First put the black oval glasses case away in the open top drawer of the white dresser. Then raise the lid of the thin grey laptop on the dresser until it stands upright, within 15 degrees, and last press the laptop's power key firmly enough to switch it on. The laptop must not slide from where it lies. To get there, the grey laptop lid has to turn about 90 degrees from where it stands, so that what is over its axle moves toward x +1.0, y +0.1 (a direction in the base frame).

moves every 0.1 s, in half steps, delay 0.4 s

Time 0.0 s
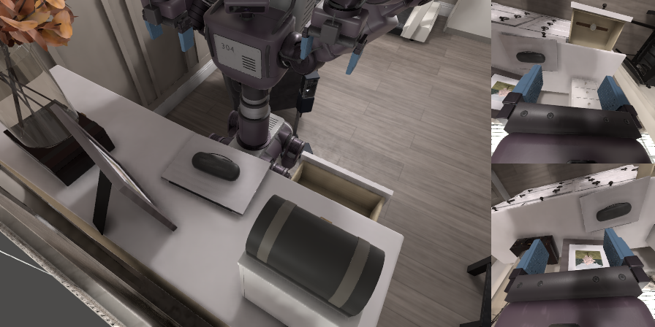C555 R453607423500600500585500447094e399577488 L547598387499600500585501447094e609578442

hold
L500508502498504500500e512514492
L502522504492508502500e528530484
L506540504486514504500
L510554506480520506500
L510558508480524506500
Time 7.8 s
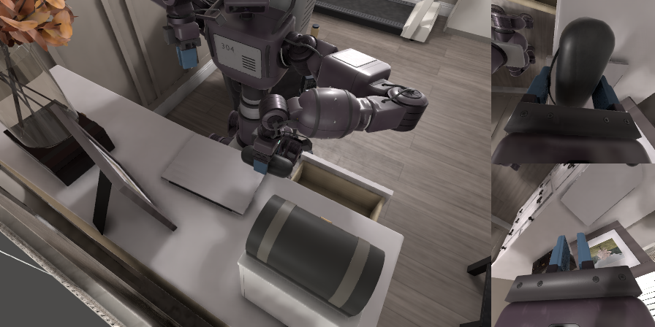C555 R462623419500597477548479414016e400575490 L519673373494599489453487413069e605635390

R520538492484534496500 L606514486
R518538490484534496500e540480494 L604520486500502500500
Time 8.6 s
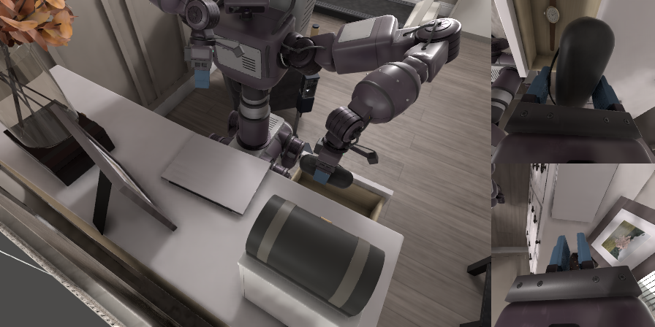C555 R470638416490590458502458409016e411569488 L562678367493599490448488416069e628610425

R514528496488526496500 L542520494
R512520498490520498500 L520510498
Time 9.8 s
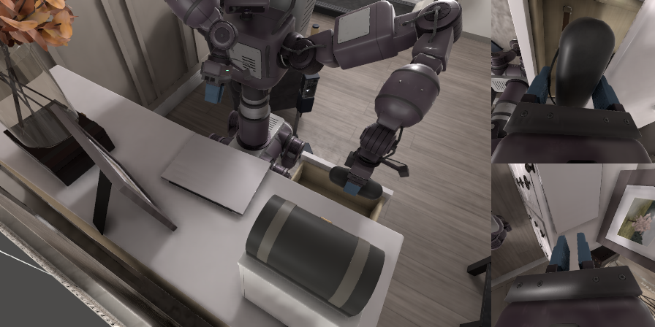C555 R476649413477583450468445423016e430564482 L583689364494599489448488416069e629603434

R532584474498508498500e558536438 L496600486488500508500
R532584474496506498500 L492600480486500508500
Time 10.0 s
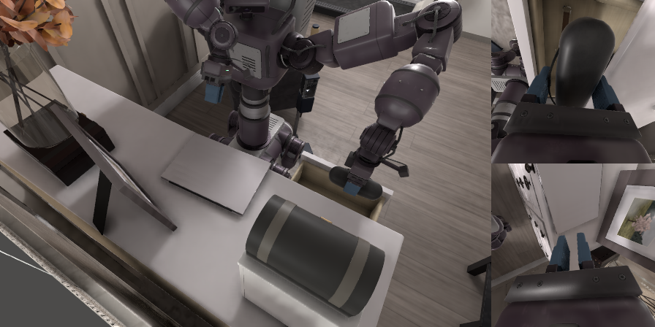C555 R476650413477583449468444423016e430564482 L583690364493599489448487416069e629603434

R530576476498504500500 L486592472486500508500
R524568478498502500500 L482580470486500508500
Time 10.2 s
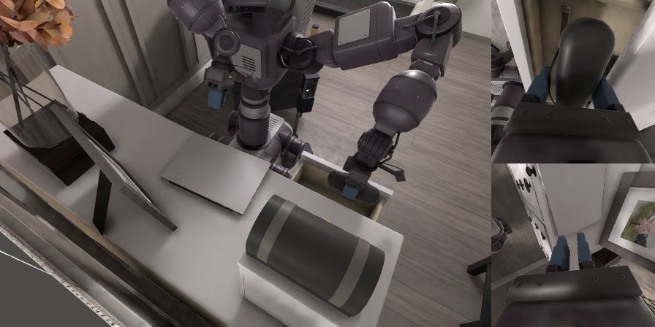C555 R478655411476583449467444424016e434566477 L583696364492599487448485416069e628605431

R518560480 L480562468488500506500
R516558482 L480550472490500504500
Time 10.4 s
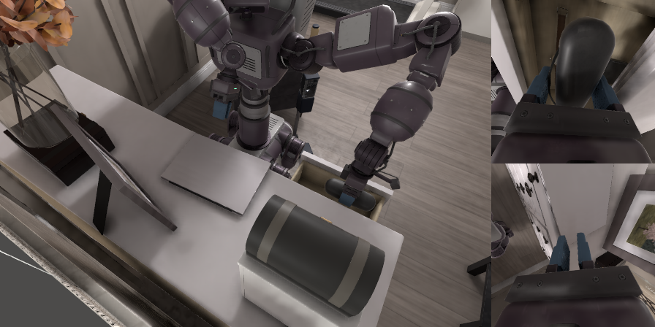C555 R481664409475582449465443425016e440570471 L583706363489598483448480417069e628609427

R516550484e528534470 L484542472492500504500
R512540486500500500500e524524480 L486534476
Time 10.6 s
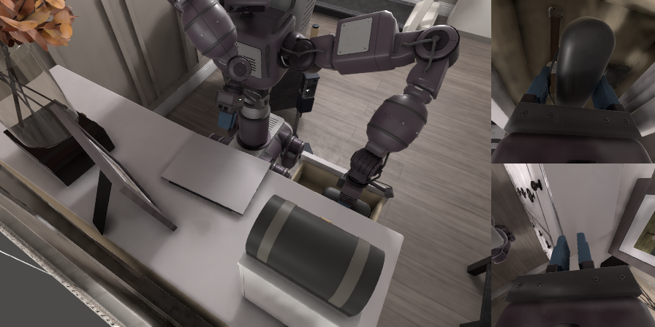C555 R485672406474582449464443426016e445575465 L581716360487597479449475418069e628615422

R506522492 L492518486498500502500
hold
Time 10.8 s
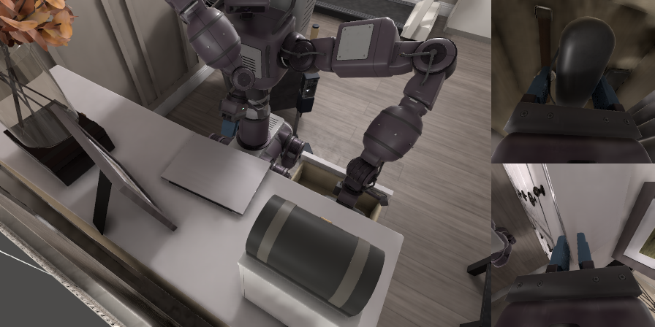C555 R486678404474582449463442427016e448579461 L579723357484595475450470419069e628620418

L500498500
hold
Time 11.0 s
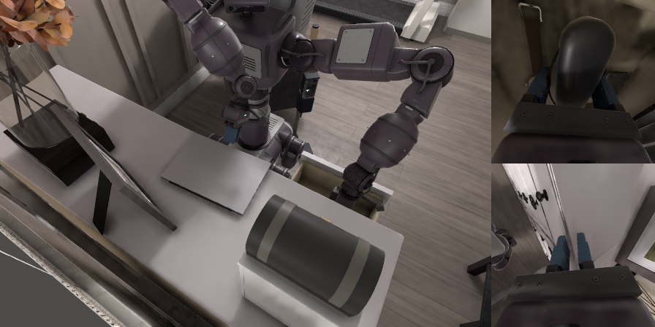C555 R488683402474582448463442427016e451583457 L578727355483595473450468420069e627625415

hold
hold
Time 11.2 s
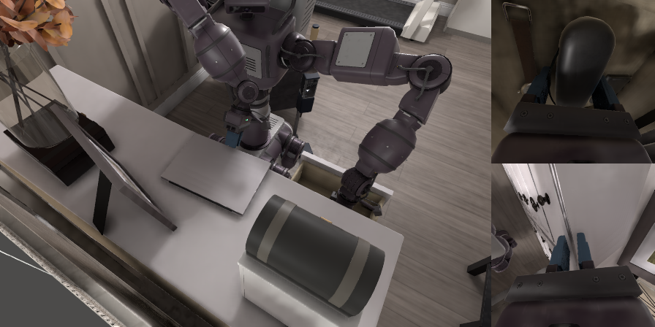C555 R489687401474582449463442427016e453584456 L576731352482594472450467420069e627627413

hold
L500504500
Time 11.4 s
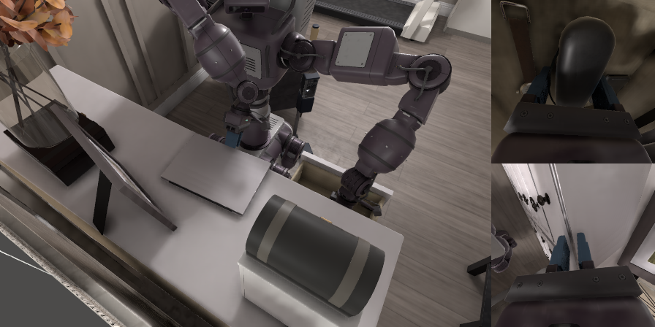C555 R489686401474582448463442427016e453584456 L576730352482594471450466420069e627627413

L500508500
L500512500
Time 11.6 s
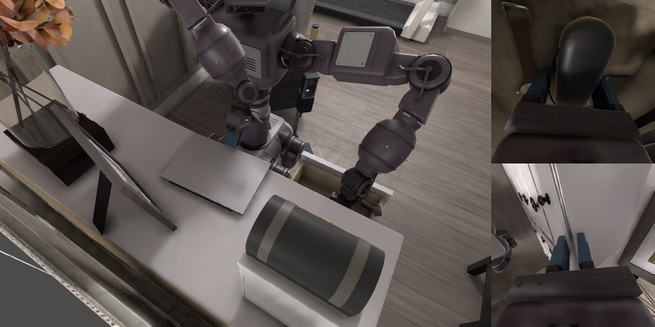C555 R489687401474582449463442427016e453584456 L577730352482594471450466420069e627627413

L500510500
L500510502
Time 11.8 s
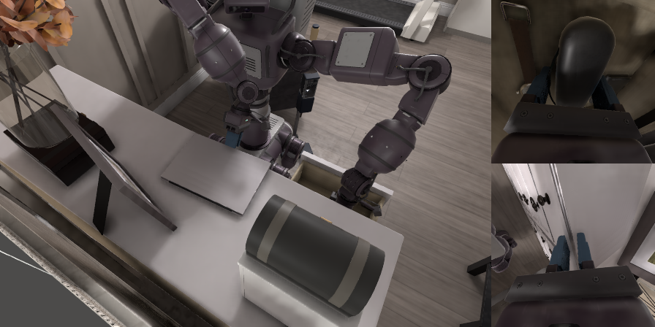C555 R489687401474582449463442427016e453584456 L576730352482594471450466420069e627627413

L500510500
L500510500
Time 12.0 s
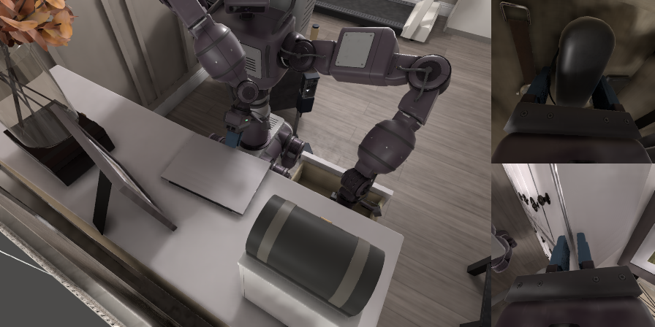C555 R489687401474582448463442427016e453584456 L576731352482594471450466420069e627628413

L500510500
L500510500
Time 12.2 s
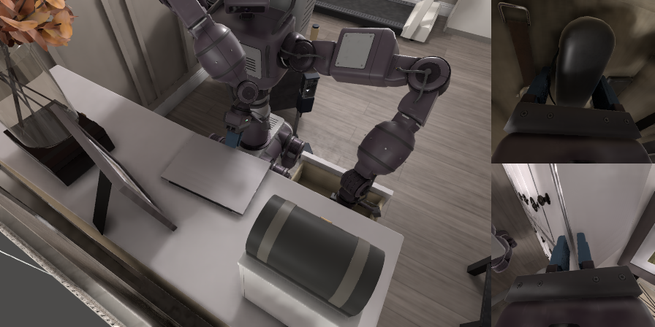C555 R489687401474582449463442427016e453584456 L576732352482594471450466420069e627629412

L500498500
hold
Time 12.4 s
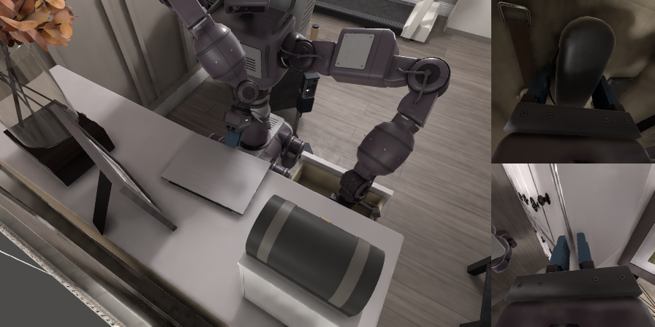C555 R489686401474582448463442427016e453584456 L576733352482594471450466420069e627629412

hold
hold
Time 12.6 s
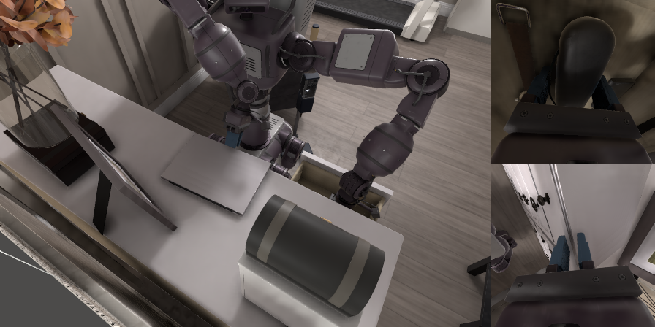C555 R489686401474582448463442427016e453584456 L576734352483594471450466420069e627630412

hold
hold
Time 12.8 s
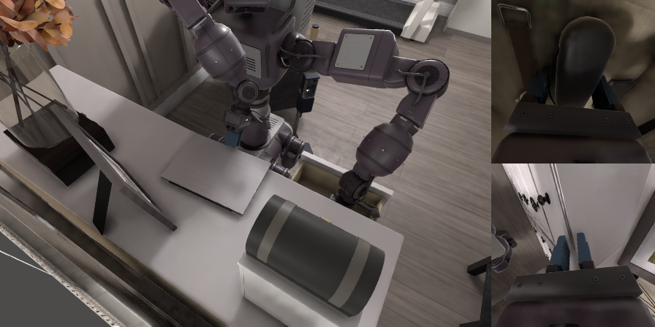C555 R489686401474582448463442427016e453584456 L576734352483594471450467420069e627630412

L500498500
L500496500500500502514
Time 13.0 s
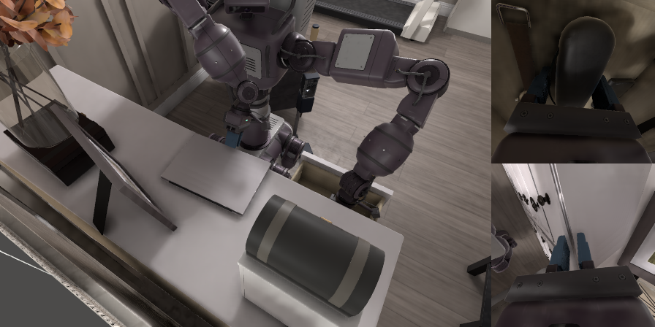C555 R489687401474582449463442427016e453584456 L576734352483594471450466420069e627630412

hold
hold
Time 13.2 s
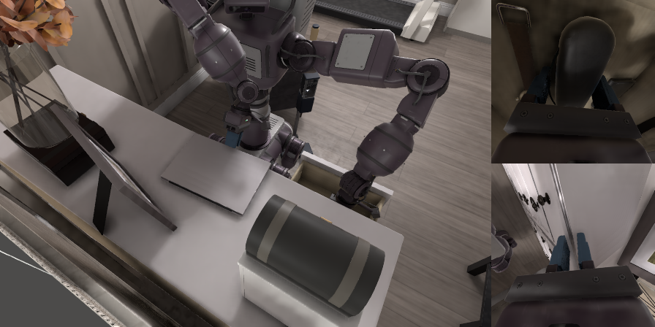C555 R489686401474582448463442427016e453584456 L576734352482594471450466420069e627630412

hold
hold
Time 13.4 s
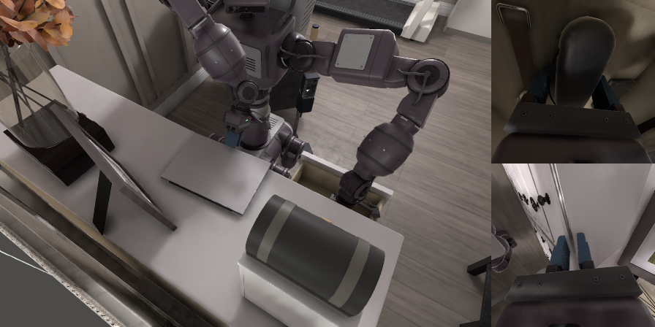C555 R489687401474582449463442427016e453584456 L576734352482594471450466420069e627630412

hold
L500496502
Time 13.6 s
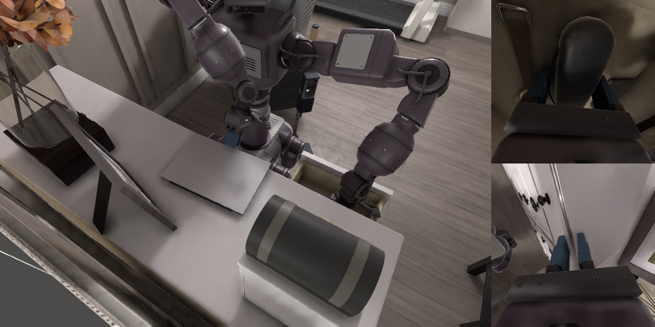C555 R489686401474582448463442427016e453584456 L577734352482594471451466420069e627629412

L504478508
L510456516500500498500
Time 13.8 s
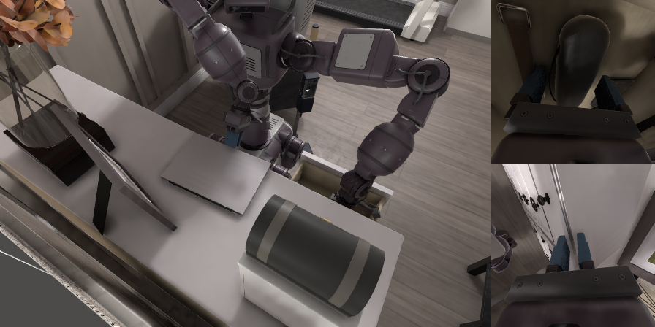C555 R489686401474582448463442427016e453584456 L577734352482594471451466420083e627629412

L516430528506500496500
L522412538512500492500
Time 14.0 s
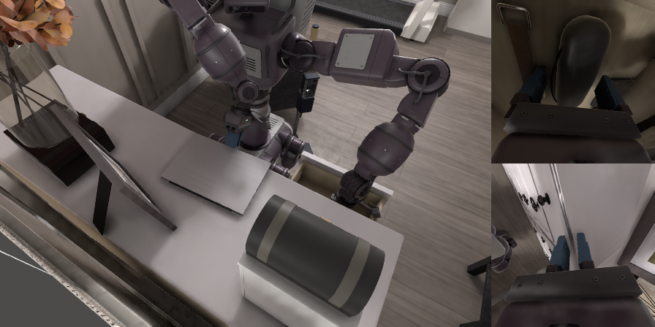C555 R489686401474582448463442427016e453584456 L576734352482594471451466420083e627629412

L524402540516500490500
L522400538518500490500
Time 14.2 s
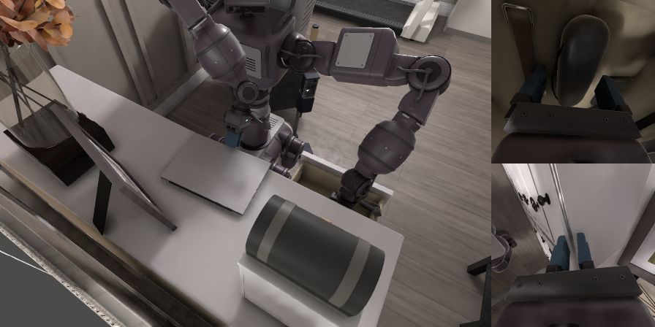C555 R489687401474582449463442427016e453584456 L577732353482594471451466420083e627628413

L516398530516500492500
L512394522512502494500
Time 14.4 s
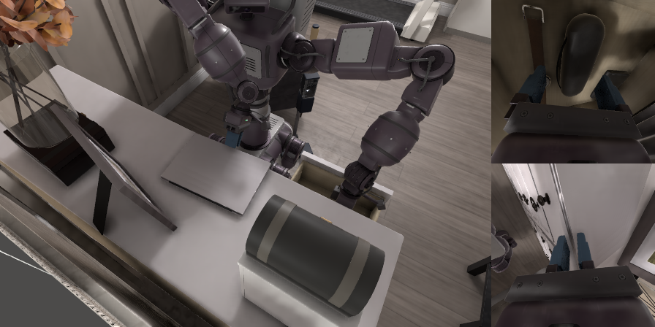C555 R489686401474582448463442427016e453584456 L579723356484595473450469419083e628622416

L508394514510502494500
L506398510510500494500
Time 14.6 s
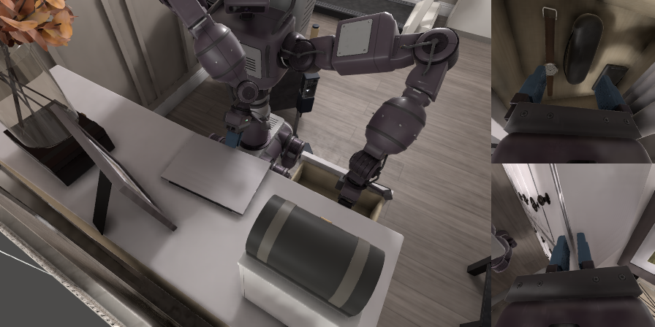C555 R489686401474582449463442427016e453584456 L582713360487597478449475418083e628614422

L502418506508500496500
L502442504506500498500
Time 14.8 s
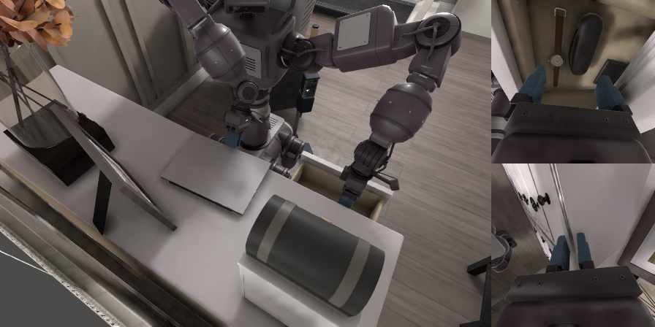C555 R489687401474582449463442427016e453584456 L583703363490598483449481417083e628608428

L502470502
hold
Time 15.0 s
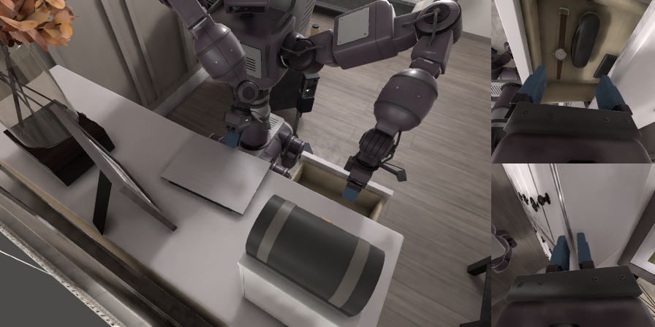C555 R489686401474582448463442427016e453584456 L584692364492599486448484416083e628603433

hold
hold
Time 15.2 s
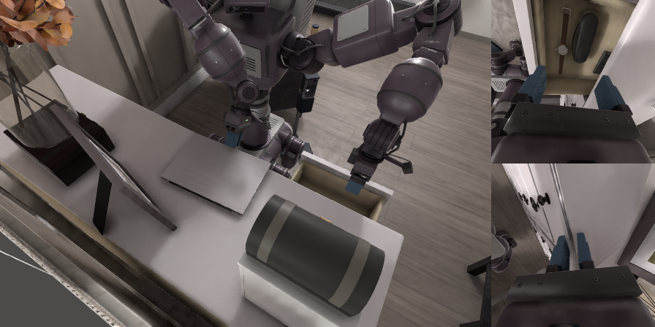C555 R489686401474582448463442427016e453584456 L584684365493599489448487416083e628600437

hold
hold
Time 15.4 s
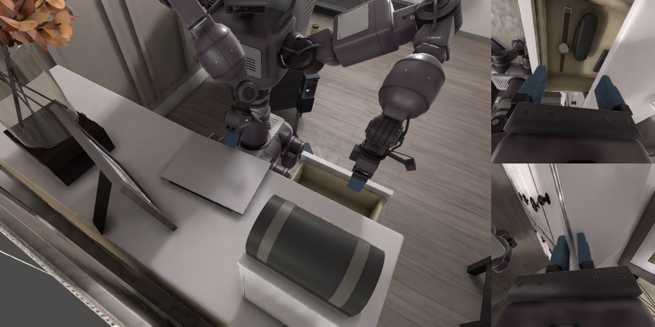C555 R489687401474582448463442427016e453584456 L584681365494599490448488416083e628599438

Re484508494
Re468520486
Re462524484
Re468522486 L498500500
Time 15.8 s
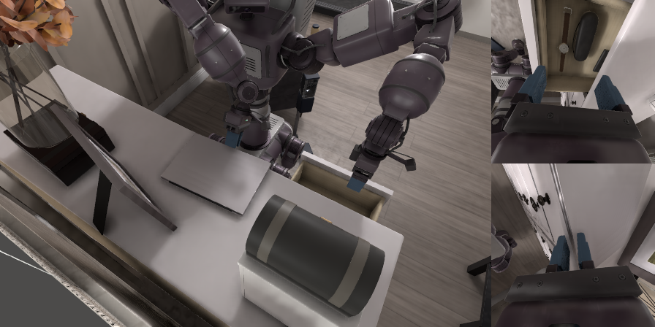C555 R489687401474582449463442427016e453584456 L584681365494599490448488416083e628600438

R498504498
R498506496
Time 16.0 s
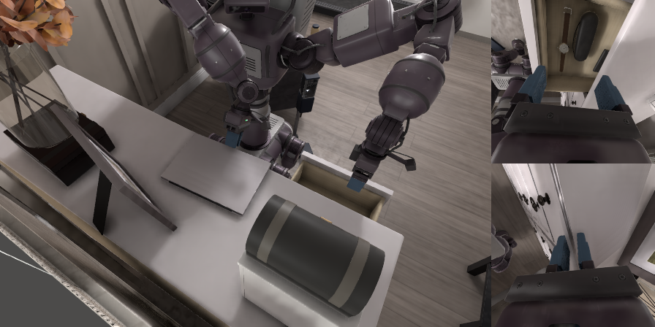C555 R489686401474582448463442427016e452585456 L584681365493599490448488416083e628600438

R496510494
R496508494
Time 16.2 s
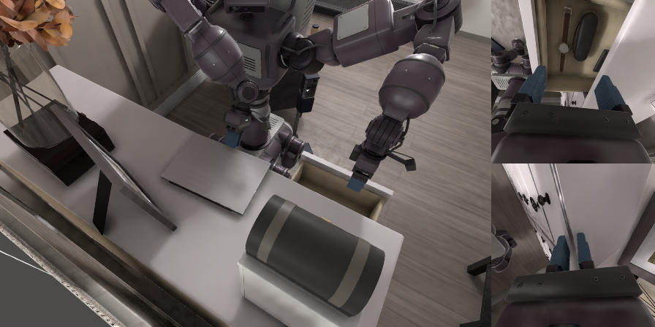C555 R489687401474582449463442427016e448587454 L584682365494599490448488416083e628600438

R496508494
R498508496500502500500
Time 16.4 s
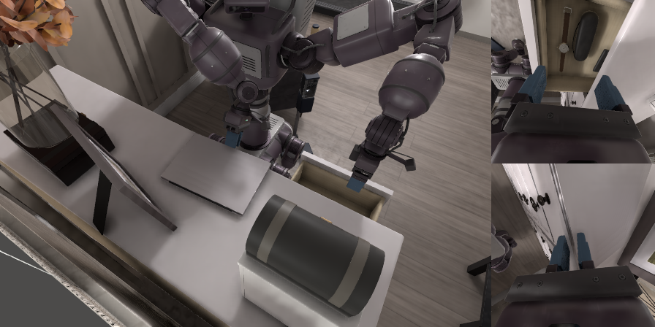C555 R489687401474582448463442427016e445589453 L584681365494599490447488416083e628599438

R498510498e490514492
R500500500500500500500e500500500
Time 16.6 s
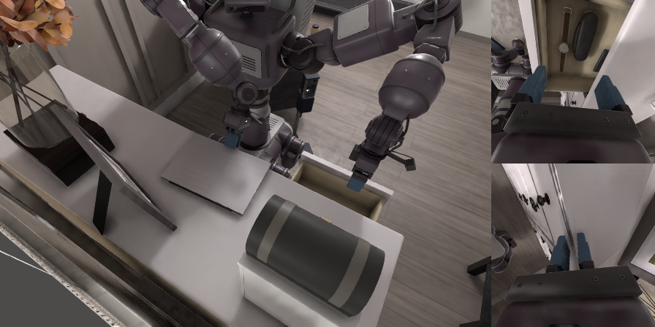C555 R488688400474582449463442427016e445590452 L584682365494599490447488416083e628600438

hold
hold
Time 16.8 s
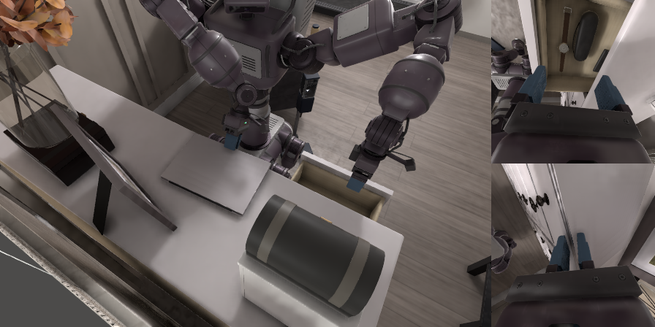C555 R488688400474582449463442427016e445590452 L584682365494599490447488416083e628600438

hold
hold
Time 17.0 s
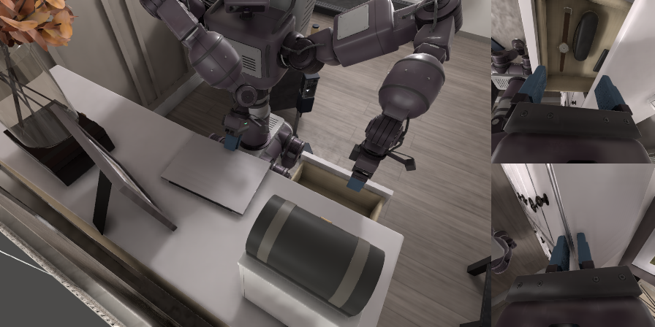C555 R488689400473581449463442428017e445591451 L584681365494599490448488416083e628600438

hold
R498500498
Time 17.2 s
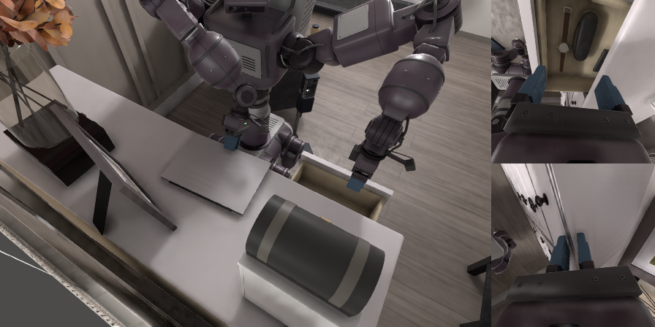C555 R488689399474582449463442427016e445591452 L584682365494599490447488416083e628599438

R498498498
R498496498
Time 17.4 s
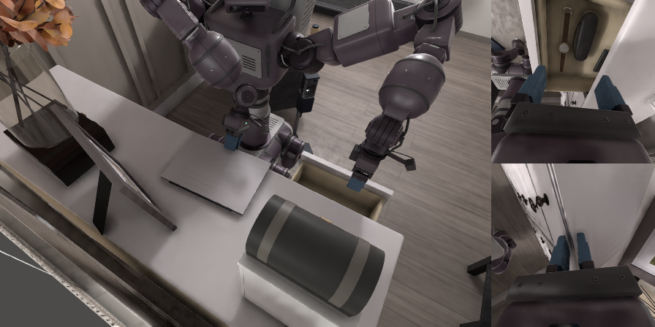C555 R488689400474582449463442427016e445591452 L584682365494599490448488416083e628600438

R500496498
hold
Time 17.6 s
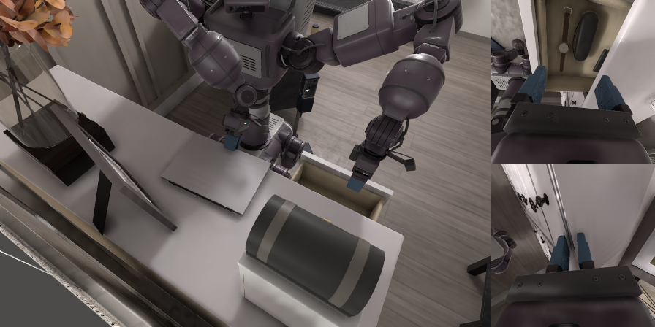C555 R488689400474582449463442427016e445591452 L584682365494599490448488416083e628600438

hold
hold
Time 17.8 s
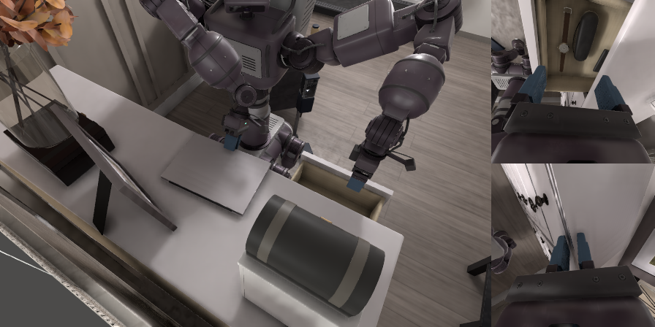C555 R488689399474582449463442427016e445591452 L584682365494599490448488416083e628600438

hold
R498500496
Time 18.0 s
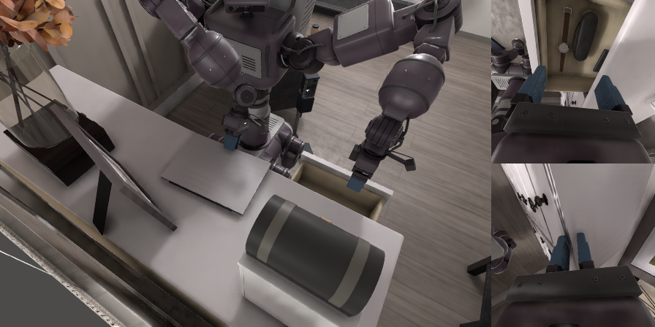C555 R487688399474582449463442427016e445591452 L584682365494599490448488416083e628600438

R496500494
R496500492
R500500500
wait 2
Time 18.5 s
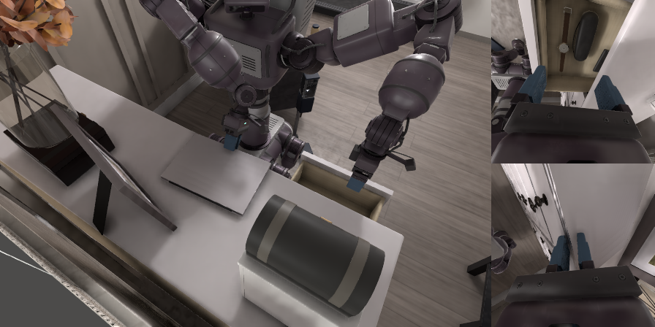C555 R488688399474582449463442427016e445591452 L584682365494599490448488416083e628600438

hold
hold
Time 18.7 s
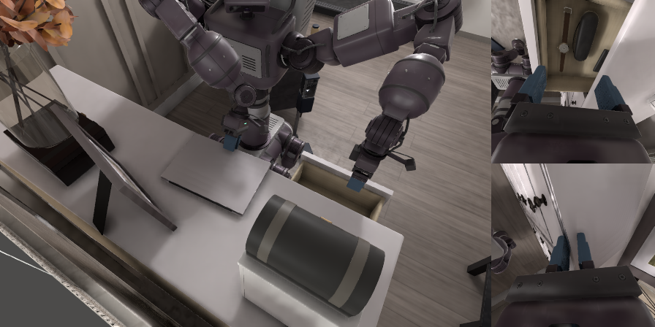C555 R487688399474582449463442427017e445591452 L584681365494599490448488416083e628599438

hold
hold
